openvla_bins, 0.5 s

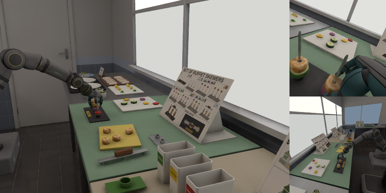R -279 46 1471, -14 78 62, 94 -9 32, 27, tips 13 12 105, 13 66 106, 6 37 61. Base. Camera 473, -1 -97 -25

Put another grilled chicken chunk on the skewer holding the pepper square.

132 84 108 128 145 132 85 128 128 128 128 127 127 127 128 128 128 128 128
